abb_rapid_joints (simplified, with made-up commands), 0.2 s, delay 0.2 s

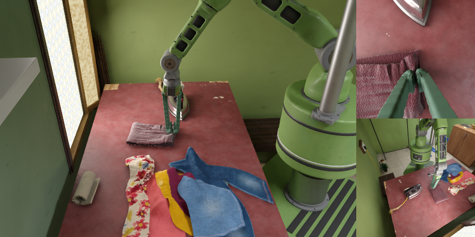R joints -33 51 96 0 33 85, 565 323 816, 0 0 -100, -78 -62 0, 2. Torso joints 20. Camera -276 1202 1638, 57 -62 -54, -74 -67 -1
MoveAbsJ [-33.1,51.0,96.0,0.0,33.1,84.7], v10, fine, tool0;
g_MoveTo 2.1;
Set_torso [20.2];

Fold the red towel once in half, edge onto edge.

MoveAbsJ [-33.0,50.0,98.4,0.1,31.6,84.5], v50, fine, tool0;
g_MoveTo 51.5;
